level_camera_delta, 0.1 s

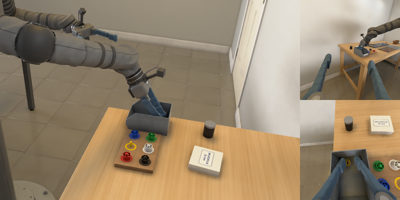R 89 646 950, 56 82 -9, -10 -4 -99, 29. L -165 536 1333, 74 7 -67, -68 12 -73, 124. Camera 690, 4 52 85, 100 -8 0

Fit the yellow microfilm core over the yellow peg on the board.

R502501509504481499500 L500500500
